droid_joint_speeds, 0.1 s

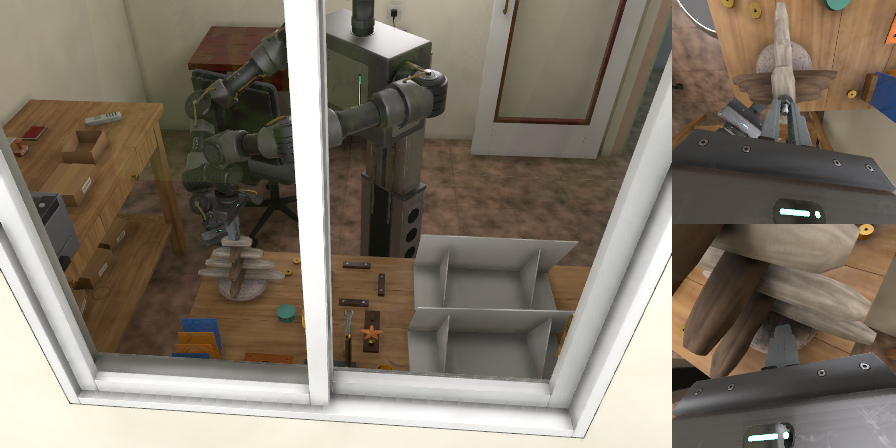R joints 56 27 -101 71 -21 11 -133, 531 -83 53, 12 70 -70, 99 -16 0, 0. L joints 88 -9 -112 67 -69 7 105, 534 -28 215, 0 0 -100, 89 46 0, 12. Torso joints 915. Base. Camera 1187 1139 1323, -52 -57 -64, -74 68 -1

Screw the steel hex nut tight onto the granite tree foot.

[0.00, 0.00, 0.00, 0.01, 0.00, 0.00, 0.00, 1.00, 0.07, -0.02, -0.17, 0.08, 0.15, 0.11, -0.80, 0.92, 0.000, 0.000, 0.000, 0.00]
